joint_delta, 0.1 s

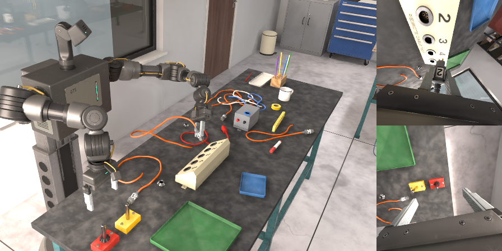R joints 129 36 -132 86 -75 31 132, 564 -386 289, 0 0 -100, 0 -100 0, 110. L joints 68 58 -61 97 -60 12 12, 585 288 184, 31 -65 -69, 79 -22 57, 26. Torso joints 781. Base. Camera 1205 -1030 1091, -40 76 -51, 87 48 4

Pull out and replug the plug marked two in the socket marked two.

R502500500500498501499500 L483529476446520545428474 T498 B500500500
